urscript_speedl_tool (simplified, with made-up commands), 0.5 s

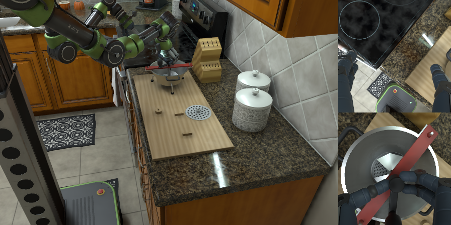R 1 610 1273, 26 96 12, 79 -14 -59, 14, tips 0 -15 127, 12 16 130, -12 17 129. L -188 558 1461, 29 91 31, 73 0 -68, 126, tips 0 75 145, 12 -74 147, -12 -74 147. Base. Camera 1659, 0 58 81, 100 0 0

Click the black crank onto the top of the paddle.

right: speedl(in_tool([-0.001, -0.001, 0.003, 0.00, 0.00, 0.00]), a=5)
right: rq_move(255)
right: set_thumb([0.000, 0.000, -0.003])
right: set_index([0.000, -0.002, -0.001])
right: set_middle([0.000, 0.003, 0.005])
left: speedl(in_tool([0.000, 0.000, 0.000, 0.00, 0.00, 0.00]), a=5)
left: rq_move(0)
left: set_thumb([0.000, 0.000, 0.000])
left: set_index([0.000, 0.000, 0.000])
left: set_middle([0.000, 0.000, 0.000])
set_base([0.000, 0.000, 0.000])
